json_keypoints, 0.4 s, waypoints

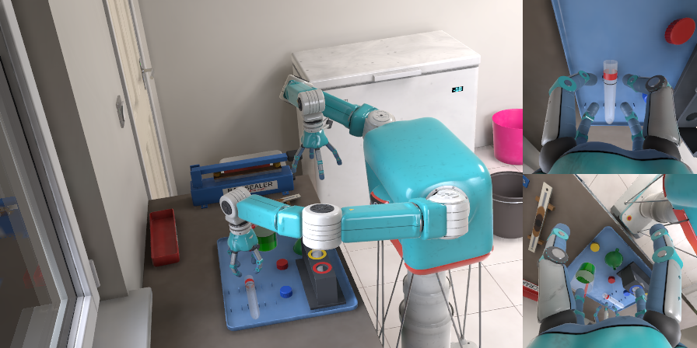R 288 -186 235, 0 0 -100, 0 100 0, 126, tips 0 -73 123, 72 0 123, 0 72 123, -72 0 123. L 558 62 82, 0 1 -100, -70 -71 0, 52, tips 0 32 123, 32 0 123, 0 -33 123, -32 0 123. Base. Camera 594 1506 1134, -7 -88 -47, -98 14 -11
{"right": {"points": [288.6, -186.3, 355.4, 288.4, -259.3, 235.3, 288.2, -113.2, 235.4], "thumb": [0.0, -72.6, 123.2], "index": [72.4, 0.0, 123.3], "middle": [0.0, 72.4, 123.3], "ring": [-72.4, 0.0, 123.3]}, "left": {"points": [557.9, 60.8, 201.7, 532.3, 36.2, 81.6, 582.8, 87.3, 81.9], "thumb": [0.0, 32.2, 122.7], "index": [32.3, 0.0, 123.1], "middle": [0.0, -33.1, 122.7], "ring": [-32.2, 0.0, 122.5]}, "base": [0.0, 0.0, 0.000]}

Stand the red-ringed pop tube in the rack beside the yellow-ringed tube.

{"right": {"points": [288.5, -186.3, 355.3, 288.4, -259.4, 235.3, 288.3, -113.3, 235.3]}, "left": {"points": [557.0, 67.2, 148.4, 531.0, 42.8, 28.4, 581.8, 93.2, 28.5], "thumb": [0.0, 31.4, 122.6], "index": [32.4, 0.0, 123.0], "middle": [0.0, -33.2, 122.7], "ring": [-32.3, 0.0, 122.4]}}
